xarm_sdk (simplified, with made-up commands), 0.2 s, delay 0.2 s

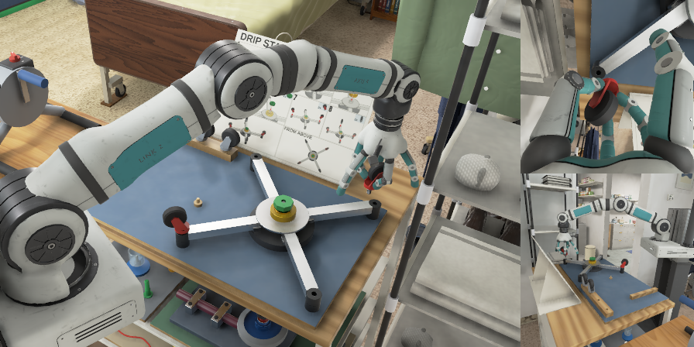R 779 -25 115, -1 1 -100, 40 92 1, 24, tips 0 -20 144, 88 -29 145, 11 17 145, -11 17 145, -89 -29 145. Base. Camera -55 -645 908, 49 61 -62, 80 -60 5
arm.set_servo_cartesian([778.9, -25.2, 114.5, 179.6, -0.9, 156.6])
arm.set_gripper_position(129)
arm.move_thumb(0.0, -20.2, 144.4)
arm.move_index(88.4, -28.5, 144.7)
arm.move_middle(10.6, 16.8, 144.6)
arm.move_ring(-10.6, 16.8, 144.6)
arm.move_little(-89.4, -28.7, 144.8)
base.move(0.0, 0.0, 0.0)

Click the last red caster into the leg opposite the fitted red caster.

arm.set_servo_cartesian([785.7, -41.9, 103.8, 179.8, -0.2, 157.6])
arm.set_gripper_position(50)
arm.move_thumb(0.0, 12.4, 119.8)
arm.move_index(88.6, -28.4, 144.6)
arm.move_middle(-1.4, -11.2, 124.6)
arm.move_ring(1.7, -12.0, 123.5)
arm.move_little(-89.5, -28.7, 144.8)
base.move(-0.1, 0.0, 0.0)
